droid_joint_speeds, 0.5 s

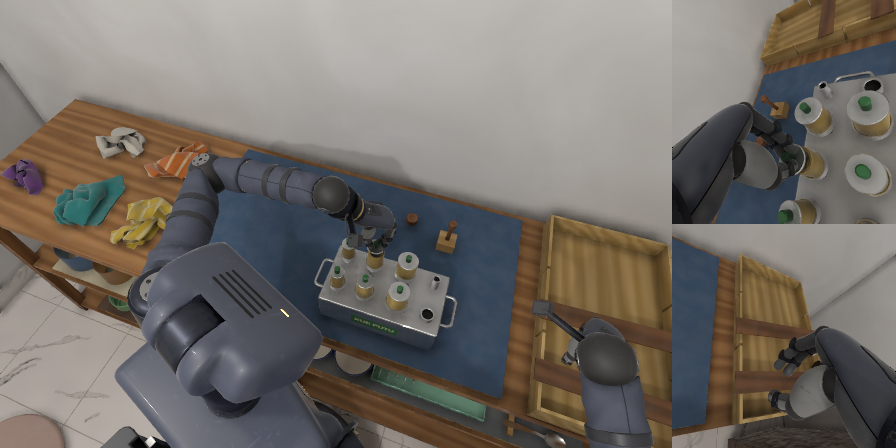R joints 62 73 -42 116 64 -87 45, 511 -370 269, 0 0 -100, 99 -17 0, 25, tips 14 27 124, 24 67 125, 7 66 125, -10 41 66, -22 39 59. L joints 83 43 -74 120 66 -75 44, 492 73 230, 0 0 -100, -83 55 0, 5, tips 15 -35 124, 23 -53 125, 6 -57 126, -10 -43 56, -22 -42 51. Torso joints 705. Base. Camera 32 -200 1029, 45 39 -81, 65 -76 -1

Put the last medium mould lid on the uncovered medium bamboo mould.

[0.00, 0.00, 0.00, 0.00, 0.00, 0.00, 0.00, 0.74, 0.000, 0.000, 0.000, 0.000, 0.000, 0.000, 0.000, 0.000, 0.000, 0.000, 0.000, 0.000, 0.000, 0.000, 0.000, -0.02, -0.01, -0.01, -0.01, -0.03, 0.02, 0.00, 1.00, 0.000, 0.000, 0.000, 0.000, 0.000, 0.000, 0.000, 0.000, 0.000, 0.000, 0.000, 0.000, 0.000, 0.000, 0.000, 0.000, 0.000, 0.000, 0.000]
